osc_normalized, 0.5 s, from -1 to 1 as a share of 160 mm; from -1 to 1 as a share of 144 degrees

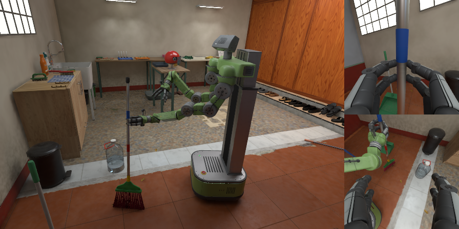R 544 -224 800, 50 45 -74, 67 -74 0, 126, tips 18 -74 147, 18 74 147, -18 74 147, -18 -74 147. L 751 131 724, 79 60 14, 61 -78 -16, 14, tips 18 15 146, 18 -15 146, -18 -15 147, -18 15 145. Base. Camera 436 1451 1347, -1 -92 -39, -100 0 2

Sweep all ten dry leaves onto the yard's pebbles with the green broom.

[0.002, 0.002, -0.001, 0.000, 0.000, 0.000, -1.00, 0.000, 0.000, 0.000, 0.000, 0.000, 0.000, 0.000, 0.000, 0.000, 0.000, 0.000, 0.000, 0.001, 0.004, -0.002, 0.000, 0.000, 0.000, 1.00, 0.000, 0.000, 0.000, 0.000, 0.000, 0.000, 0.000, 0.000, 0.000, 0.000, 0.000, 0.000, -0.252, 0.107, -0.051]
